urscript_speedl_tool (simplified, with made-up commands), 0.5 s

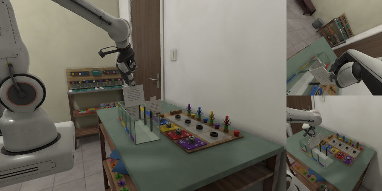R -66 94 857, 37 91 19, -39 -3 92, 0, tips 21 56 176, 34 76 178, 10 75 178, -15 61 79, -31 60 72. Base. Camera 353, -1 19 98, 100 4 0

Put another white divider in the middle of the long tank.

speedl(in_tool([0.008, 0.000, 0.018, -0.03, -0.01, -0.01]), a=5)
rq_move(255)
set_thumb([0.000, 0.000, 0.000])
set_index([0.000, 0.000, 0.000])
set_middle([0.000, 0.000, 0.000])
set_ring([0.000, 0.000, 0.000])
set_little([0.000, 0.000, 0.000])
set_base([0.000, 0.000, 0.000])
